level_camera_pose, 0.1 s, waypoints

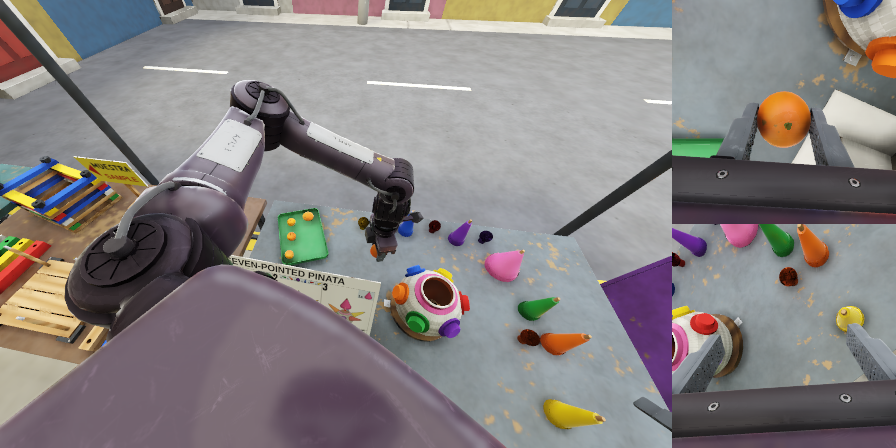R 527 476 -65, 14 80 58, 64 37 -67, 110. L 127 604 342, 2 100 1, 13 1 -99, 44. Base. Head 40 54. Camera 1565, 0 81 59, 100 0 0
R632619234514580558564537433110 L532651335502600501513501401044 B500500500 E500500

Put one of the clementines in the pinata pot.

R631619234515580558564537433110 L549645322503600501495501400041 B500501500
